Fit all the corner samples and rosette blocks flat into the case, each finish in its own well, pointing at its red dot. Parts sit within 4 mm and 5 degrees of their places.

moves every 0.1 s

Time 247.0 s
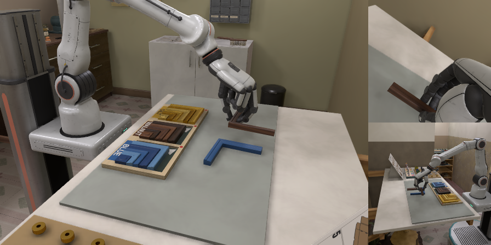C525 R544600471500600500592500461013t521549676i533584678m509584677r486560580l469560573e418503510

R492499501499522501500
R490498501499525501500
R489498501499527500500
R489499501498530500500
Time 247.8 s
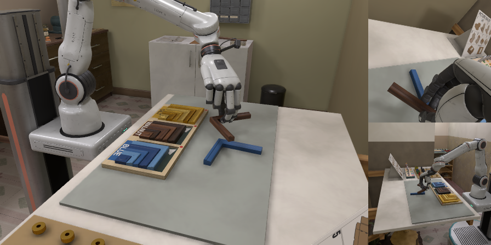C525 R535600472500600501532500405013t521549676i533584678m509584677r486560580l469560573e423504514

R487499502500533502500
R488499502500532502500
R488500501500533501500
R488500501500533501500
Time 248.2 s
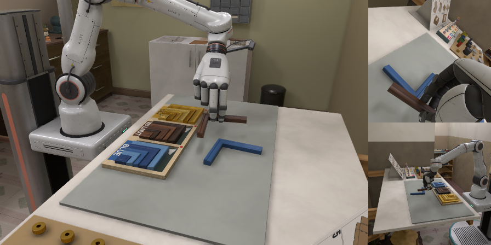C525 R529600473501600501476501403013t521549676i533584678m509584677r486560580l469560573e432507514

R487500502500533502500
R487500501500533502500
R487500501500533501500
R487500501500533501500
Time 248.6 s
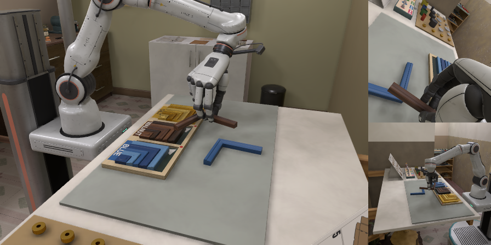C525 R524600474501600501432501427013t521549676i533584678m509584677r486560580l469560573e442511512

R487500502501532501500
R487500501501532501500
R487500501501533501500
R487500502501533501500
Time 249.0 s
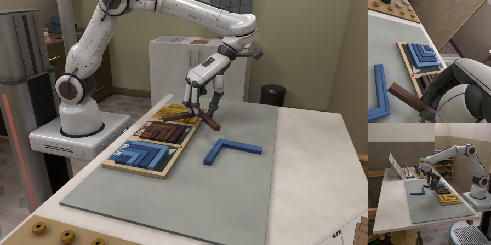C525 R519600474501600501407501462013t521549676i533584678m509584677r486560580l469560573e448515507

R487500502500533500500
R487501502500532500500
R488503501501529500500
R490507501501523501500
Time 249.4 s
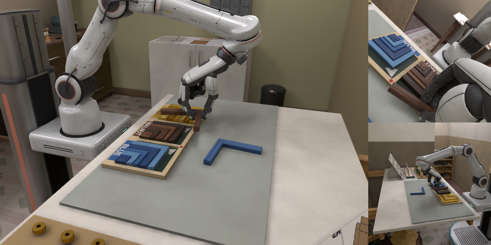C525 R514600475502600500401501515013t521549676i533584678m509584677r486560580l469560573e448516503

R493511501501515501500
R496513501501508500500
R498512500
R498508500
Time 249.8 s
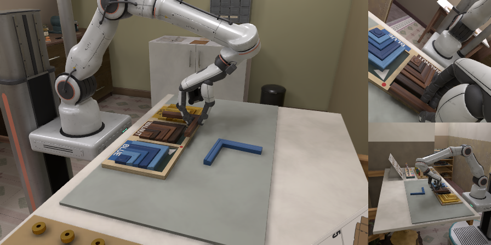C525 R512606475501600500405501530013t521549676i533584678m509584677r486560580l469560573e449517501

R499504500
hold
Rt501524491r499501499
hold
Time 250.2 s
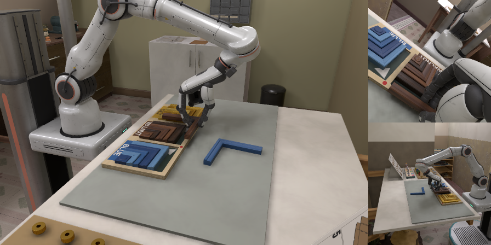C525 R512607476501600501405501530013t521549676i533584678m509584677r486560580l469560573e449517501

hold
R498501500
R497502500500500499500
R497503500
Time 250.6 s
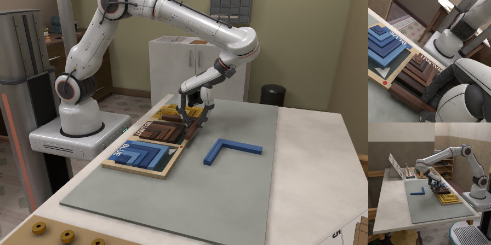C525 R512608475501600501404501530013t521550676i533584678m509584677r485561579l469560572e449517501

R497503500499501499500
R498505500499500500500
R498505500500499500500
R499504498501498500500
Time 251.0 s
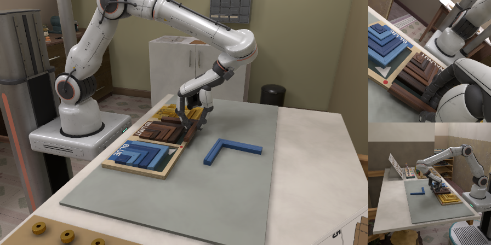C525 R511610476502600500405502530013t521550676i533584678m509584677r485561579l469560572e449517501

R499501496500497500500
R498500497499498499500
R498501500499500497500t501518494i499491497m499492497
R498502500t500506498i500497499m500497499
